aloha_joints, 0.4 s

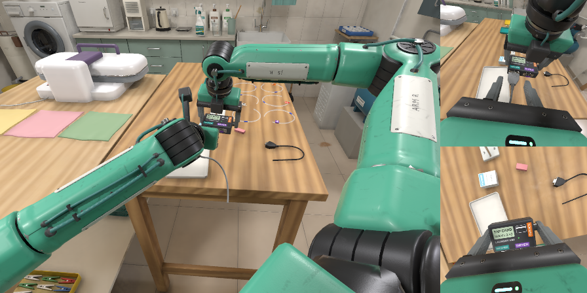R joints -41 109 44 108 -93 83 87, 552 -500 1047, 21 -20 -96, -82 -57 -6, 96. L joints 78 -18 -79 83 29 -58 -130, 520 -404 1069, 53 -72 -45, -82 -57 -5, 47. Torso joints 603. Camera 117 -66 1408, 57 -57 -60, -71 -71 0
[1.356, -0.307, -1.379, 1.453, 0.501, -1.019, -2.269, 0.43, -0.709, 1.906, 0.766, 1.879, -1.615, 1.444, 1.522, 0.88, 0.603]

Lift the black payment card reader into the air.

[1.355, -0.310, -1.380, 1.440, 0.502, -1.008, -2.273, 0.43, -0.708, 1.907, 0.767, 1.879, -1.612, 1.445, 1.520, 0.79, 0.603]
